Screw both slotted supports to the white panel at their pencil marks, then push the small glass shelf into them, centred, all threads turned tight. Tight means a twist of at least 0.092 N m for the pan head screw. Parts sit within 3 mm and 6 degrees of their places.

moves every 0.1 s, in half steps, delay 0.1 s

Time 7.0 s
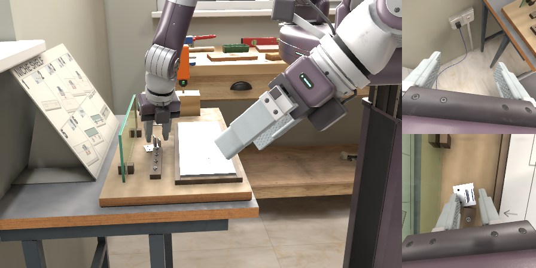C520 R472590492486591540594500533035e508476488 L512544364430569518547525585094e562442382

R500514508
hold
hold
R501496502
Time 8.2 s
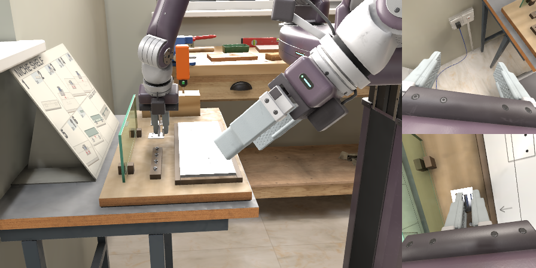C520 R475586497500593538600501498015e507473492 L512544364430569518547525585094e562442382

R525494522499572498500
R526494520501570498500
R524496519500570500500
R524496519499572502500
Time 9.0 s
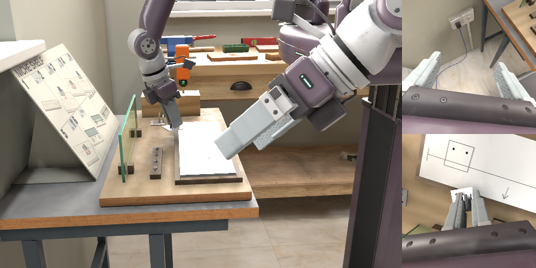C520 R484584504530594517546501411015e501471505 L512544364430569518547525585094e562442382

R519494516496570499500
R519494516495570496500
R519494516497570495500
R519494516498568493500
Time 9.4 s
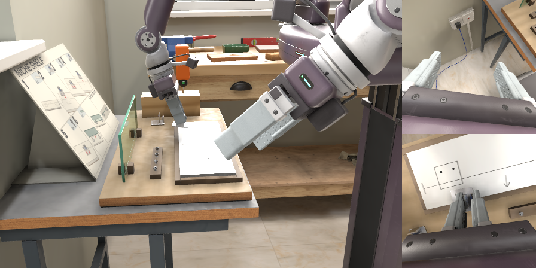C520 R488583507535594497494499400015e500468515 L512544364430569518547525585094e562442382

R518494517499570496500
R518494517499570496500
R516494519501570498500
R514494518501570498500
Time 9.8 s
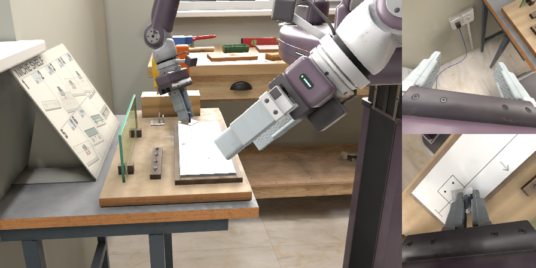C520 R491582510531593479444500417015e501465524 L512544364430569518547525585094e562442382

R514494518500570500500
R514496518498568501500
R512494518496566501500
R512494518494560498500
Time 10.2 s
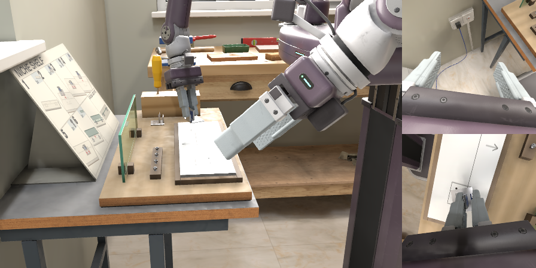C520 R494581513516592465410500457015e504462532 L512544364430569518547525585094e562442382

R508500515494548498500
R508508510494536498500
R505518505496522499500
R503524503498510499500
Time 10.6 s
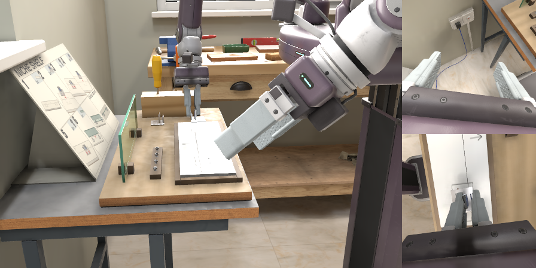C520 R495583516505591458401500489015e507462538 L512544364430569518547525585094e562442382

R501516502
hold
R502500501
hold
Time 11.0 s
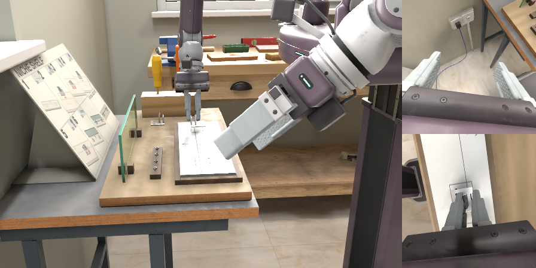C520 R495586516504591458400500491015e507465539 L512544364430569518547525585094e562442382

R502500501
R504506495
R506512487499502502500
R507512490
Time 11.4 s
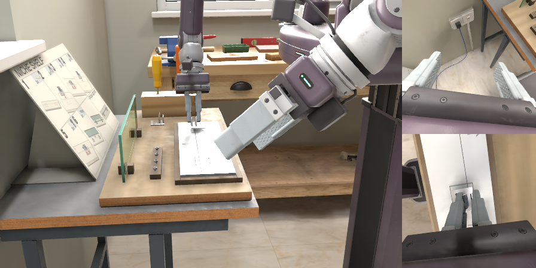C520 R496587515504591458400500492015e506466539 L512544364430569518547525585094e562442382

R505510497
hold
hold
R501498502
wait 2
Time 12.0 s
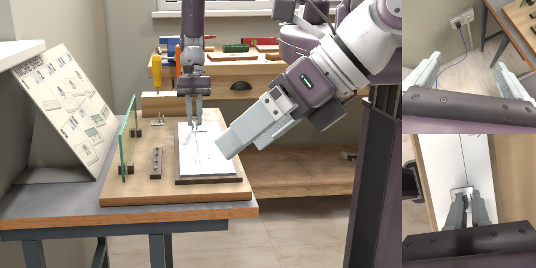C520 R496588514503591458400500492015e506467538 L512544364430569518547525585094e562442382

hold
R502500501500500500519
hold
hold
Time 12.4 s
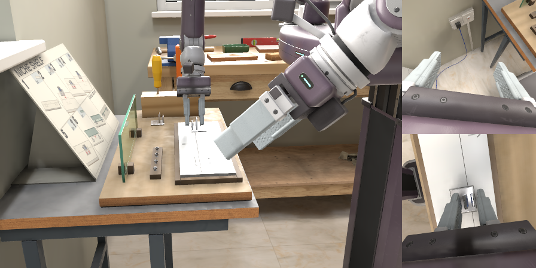C520 R496588514503591458400499492034e507467538 L512544364430569518547525585094e562442382

hold
R501496502
R501482502
R504466501
R501458502500502500500
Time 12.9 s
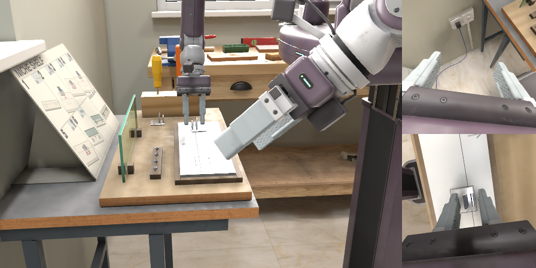C520 R496587514503591458400499492034e507466538 L512544364430569518547525585094e562442382

R498456506501506498500
R492470512504516495500
R486490521508526492506
R477500531511540489500
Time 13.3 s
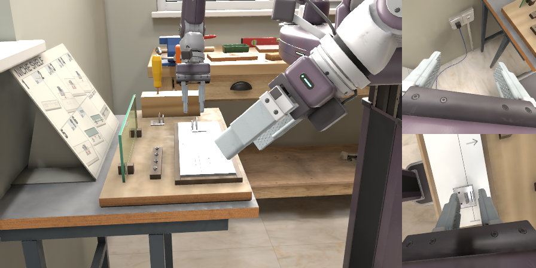C520 R495579515501591459400501498034e509458538 L512544364430569518547525585094e562442382

R470502540514552487500
R469504543514560487500
R467506545513564489500
R464504546515566492500
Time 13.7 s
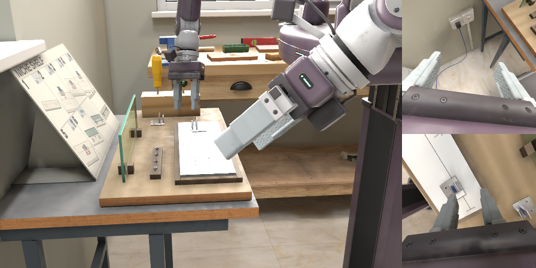C520 R489580523497595469407509535040e507457539 L512544364430569518547525585094e562442382

R464504548515566492500
R467504545512564495500
R470502541511560499500
R470500540510554501500
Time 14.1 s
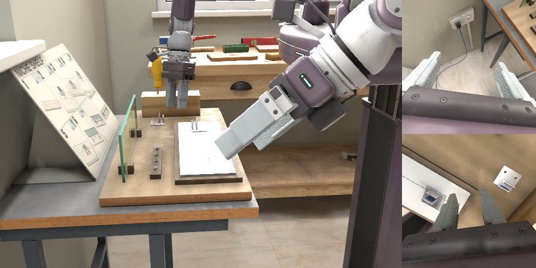C520 R481581532491598481435508575040e505457541 L512544364430569518547525585094e562442382

R473502536508550500500
R474502532506548502500
R475500530505546504500
R480500528505536504500
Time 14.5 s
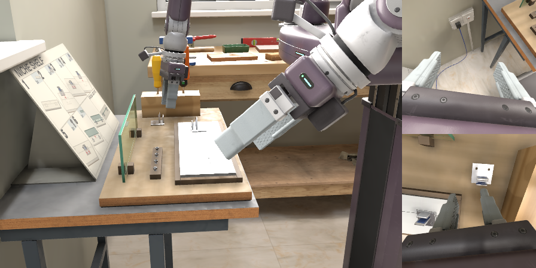C520 R475582540486599492469504595040e503458542 L512544364430569518547525585094e562442382

R486500519503524503500
R493498510502514501500
R499498504502506501500
hold
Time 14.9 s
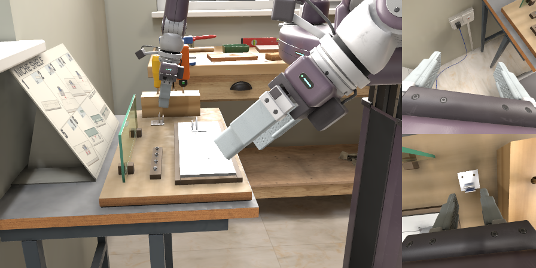C520 R471582544483599497489501599040e502458542 L512544364430569518547525585094e562442382

hold
hold
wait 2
R504498501
hold
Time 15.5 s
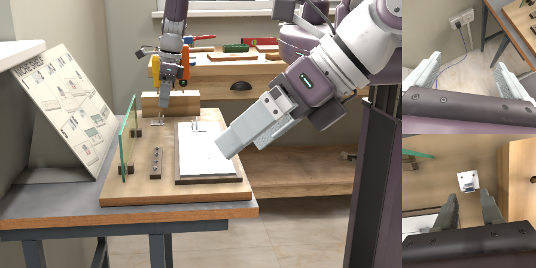C520 R471582544483599498490500599040e502458542 L512544364430569518547525585094e562442382

hold
hold
R499516502
R498534501
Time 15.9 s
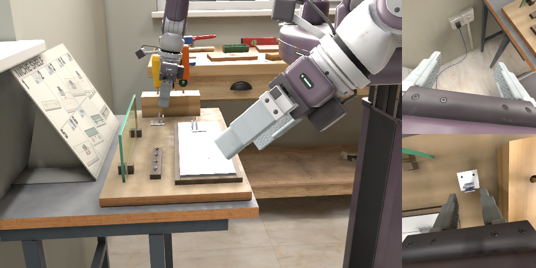C520 R471582544483599498490500599040e502458542 L512544364430569518547525585094e562442382

R495542503
R493540502
R496534501
R496526501499500502460
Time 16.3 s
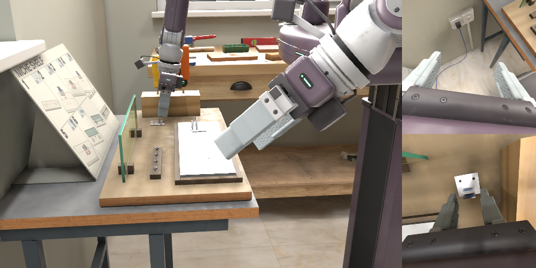C520 R470590544483599498490500599040e500467542 L512544364430569518547525585094e562442382

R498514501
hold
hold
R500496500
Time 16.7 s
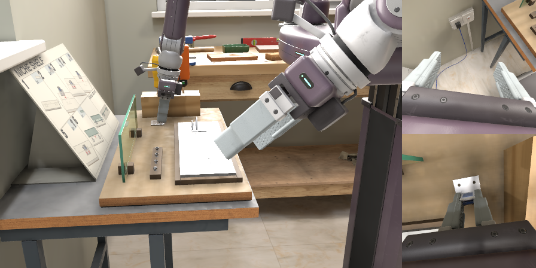C520 R470594544483598498490500599022e500471542 L512544364430569518547525585094e562442382

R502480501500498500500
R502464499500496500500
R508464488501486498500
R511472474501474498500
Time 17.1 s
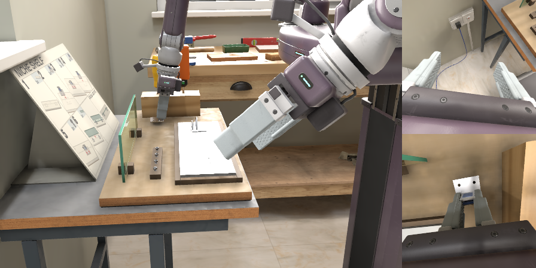C520 R469590544482598498488500599022e501467542 L512544364430569518547525585094e562442382

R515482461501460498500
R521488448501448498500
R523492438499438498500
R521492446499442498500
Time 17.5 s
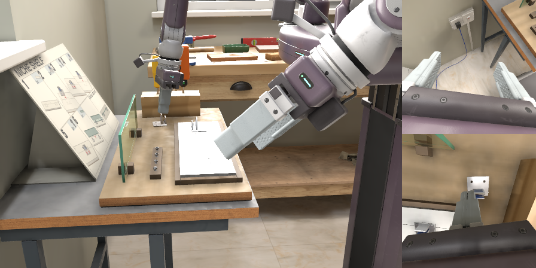C520 R472586535485599494460499592000e501462537 L512544364430569518547525585094e562442382

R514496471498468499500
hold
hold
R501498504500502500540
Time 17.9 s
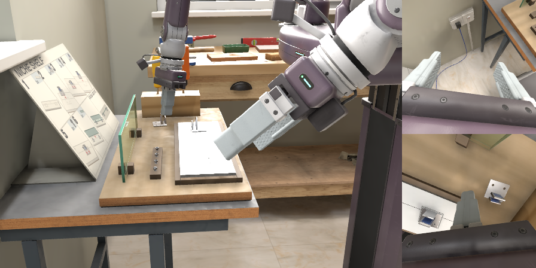C520 R475585528488599490438500578000e502461533 L512544364430569518547525585094e562442382

R501496511499508504500
R503496519498518506500
R502492530497526510500
R501490535497530512500
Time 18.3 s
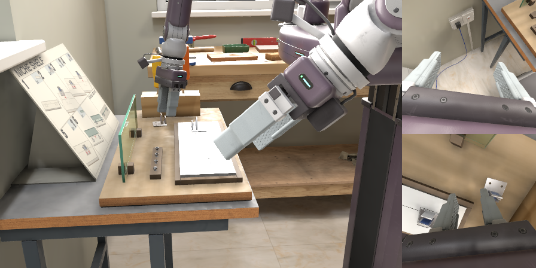C520 R475585530485598490443499582040e505461535 L512544364430569518547525585094e562442382

R502492532497528510500
R502494523496522507500
R501494527496524507500
R501492534495528511500
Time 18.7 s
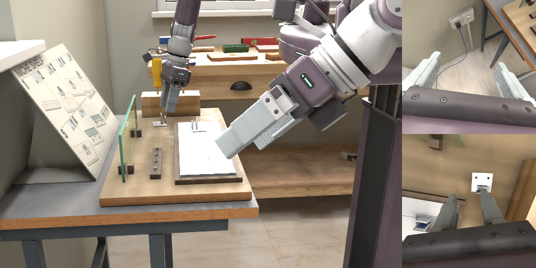C520 R475583536476597492461498592040e513462538 L512544364430569518547525585094e562442382

R502492532495526511500
R502494521496520507500
R501496513
hold
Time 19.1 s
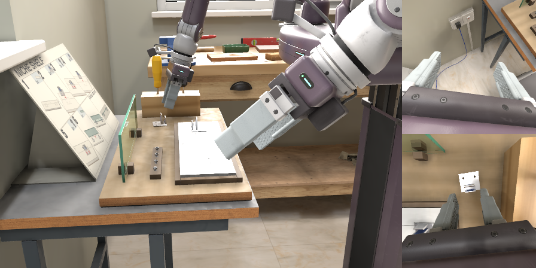C520 R475582542468595493479500598040e520464541 L513544364430569518547525585094e562442382

R502498501500502500500
R502498501
hold
R499502502
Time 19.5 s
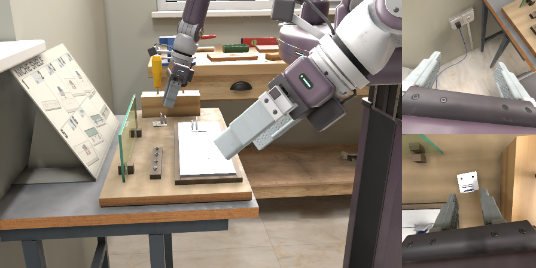C520 R474582542468595494481500598040e521463541 L512544364430569518547525585094e562442382

R496516499
R492530498
R490536497
R488538499
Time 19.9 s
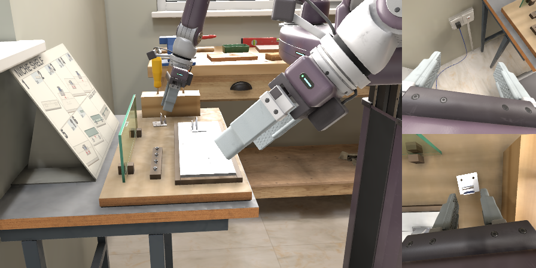C520 R474585542468595494481500598040e519467541 L512544364430569518547525585094e562442382

R490534499
R492526500499502502460
R496512501
hold
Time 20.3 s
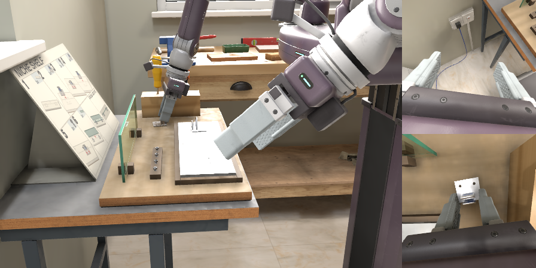C520 R471593541468595494481500598022e517475540 L512544364430570518547525585094e562442382

hold
R501498502
R502482501500498500500
R503464497500494500500
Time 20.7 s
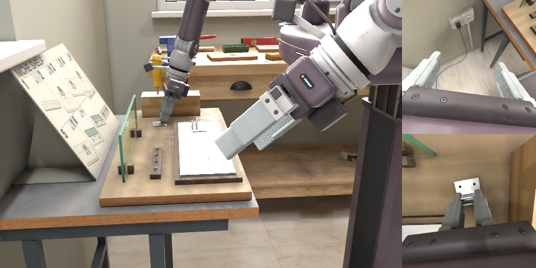C520 R471593541468594494481500598022e517475540 L512544364430569518547525585094e562442382

R506462485501484498500
R512472472501472496500
R515482454501456496500
R518488441501440496500
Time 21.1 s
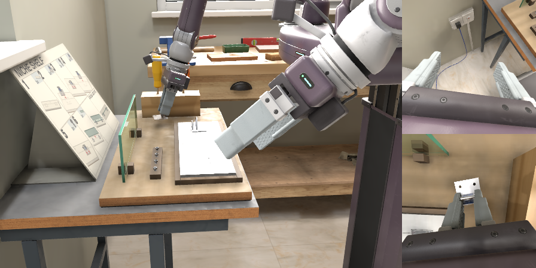C520 R472586538470595491470500595022e517468539 L513544364430569518547525585094e562442382

R523490432501432496500
R527490426501426498500
R527490426500426500500
R529492427500426500500
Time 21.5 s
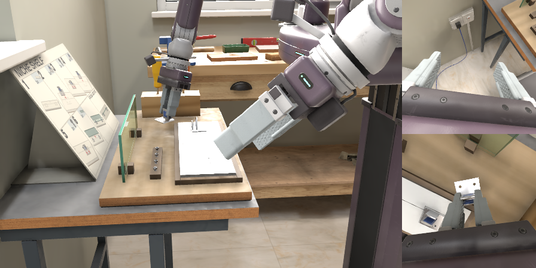C520 R476584524479596480429499570022e514464534 L512544364430570518547525585094e562442382

R529492427500424500500
R528494429501426498500
R528496429502424499500
R527498431502426499500
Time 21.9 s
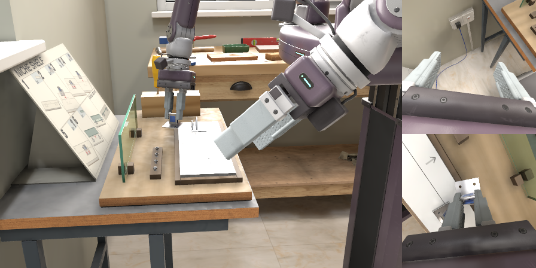C520 R482583508493596473402499522022e511462526 L512544364430569518547525585094e562442382

R527498431499426498500
R527498431497426497500
R527496433497426497500
R527496433496426499500
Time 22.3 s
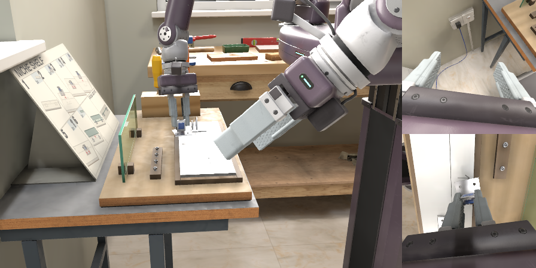C520 R488583493509596474406500466022e509463515 L512544364430570518547525585094e562442382

R527496433496426499500
R524494434498426499500
R524494436498426499500
R524494436498428499500
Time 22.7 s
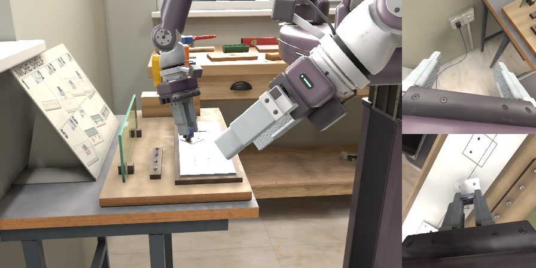C520 R494582478523596483439500421022e510465503 L512544364430570518547525585094e562442382

R523494438499430498500
R522494444499434498500
R519498455499448498500
R513504468499462498500
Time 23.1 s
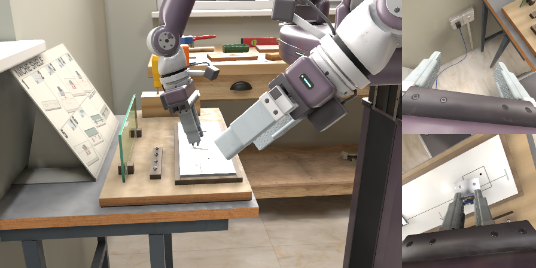C520 R499581465530595497487500401022e514469490 L512544364430570518547525585094e562442382

R509518484499478498500
R504526493499490498500
R502518499
hold
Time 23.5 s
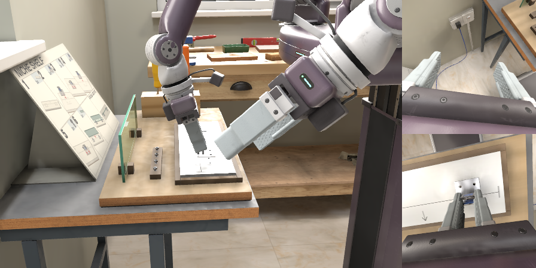C520 R501585460533594503507500400022e514475485 L512544364430569518547525585094e562442383

hold
hold
hold
R499508504
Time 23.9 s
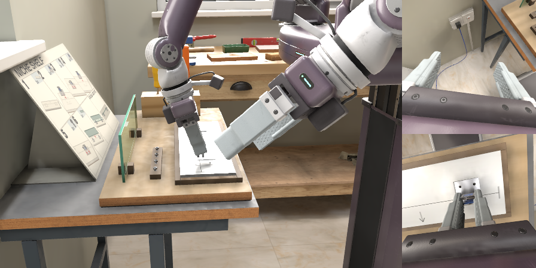C520 R501586460533595502507500400022e514475485 L512544364430569518547525585094e562442382

R498518506
R498516506498500499500
R499510504
hold
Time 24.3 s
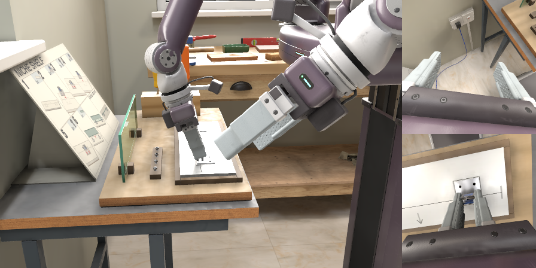C520 R500589460533594502507500400022e513478485 L512544364430569518547525585094e562442382

R501506502
hold
hold
R499498502500500500500
hold
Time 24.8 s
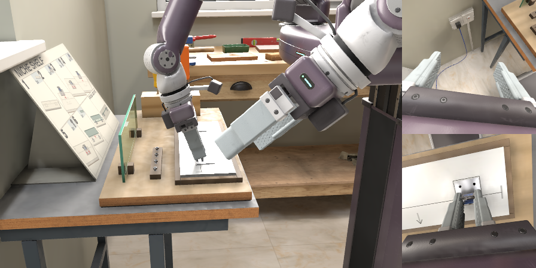C520 R500589460534594502507500400022e513478485 L513544364430569518547525585094e562442382

hold
hold
R504498501500500500519
hold
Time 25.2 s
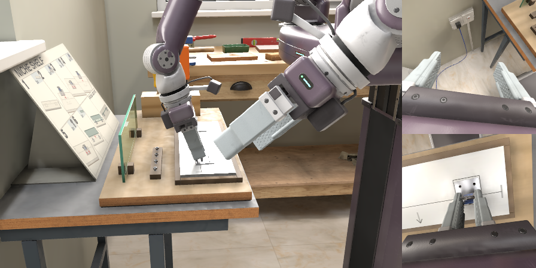C520 R500589460534594502507500400022e513478485 L512544364430569518547525585094e562442382

hold
hold
hold
R501486502
R501470502
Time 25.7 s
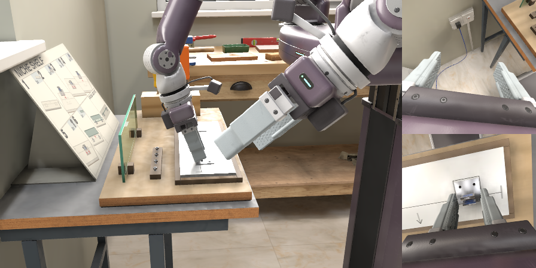C520 R500588460534594502507500400041e513478485 L512544364430569518547525585094e562442382

R499460502499500504500
R494458500498498506500
R473474493499500510500
R449498482499500520482
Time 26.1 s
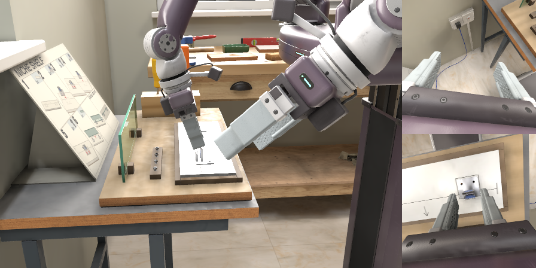C520 R498580460531595502508499400041e515472486 L512544364430569518547525585094e562442382

R428516474500500531500
R415522468498500537500
R425520471499500533500
R445514481499500527500
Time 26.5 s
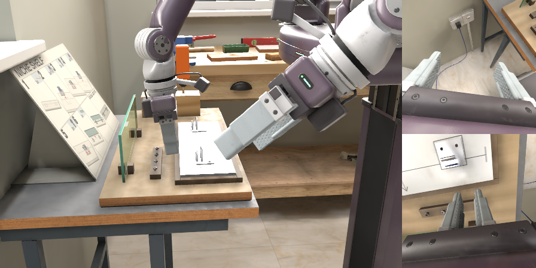C520 R482584454509600501507500400023e514475484 L512544364430569518547525585094e562442382

R470506490498500516500
R490502497
hold
R501498502499500502500
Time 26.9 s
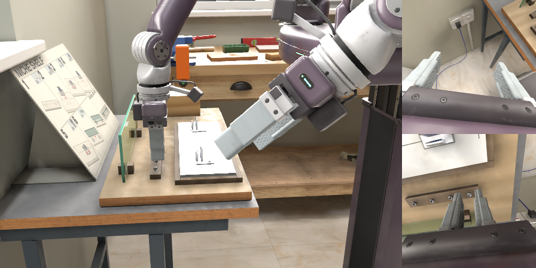C520 R477586451501600500507500400023e514478483 L512544364430569518547525585094e562442382

hold
R502498501
R499510502
R499526502
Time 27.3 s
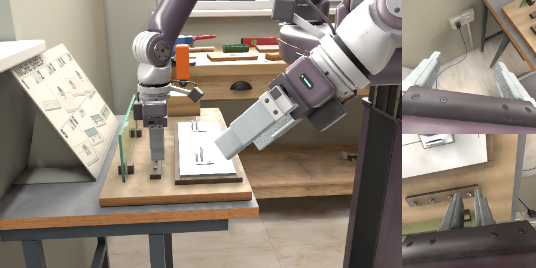C520 R477586451500600500507500400023e514478483 L512544364430569518547525585094e562442382

R499532502
R499530502
R499518502
R501506502
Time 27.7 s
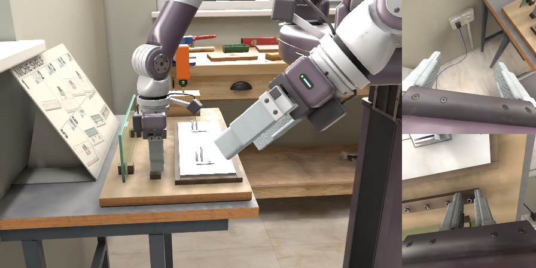C520 R476593451500600500507500400023e513483482 L512544364430569518547525585094e562442382

hold
hold
R501498502500500500478
hold
hold
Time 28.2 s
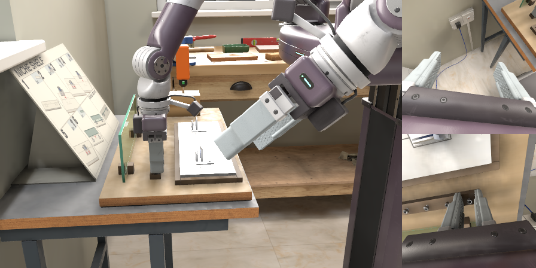C520 R476593452500600500507500400014e513484482 L512544364430569518547525585094e562442382

R502498501
hold
R502486501
R501470502
R510460503
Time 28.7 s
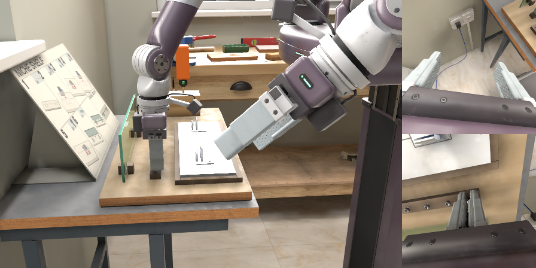C520 R476591451500600500507500400008e513483482 L512544364430569518547525585094e562442382

R520454503
R545456504
R571460507
R590464512
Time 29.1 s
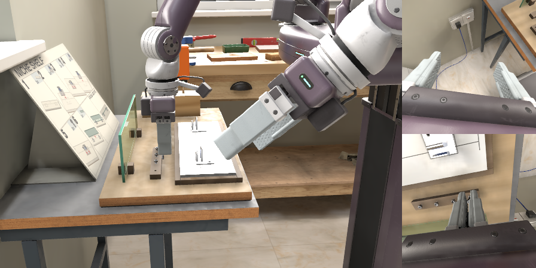C520 R481583452500600500507500400008e516473483 L512544364430569518547525585094e562442382

R600468520
R591480523
R572494526
R549512520
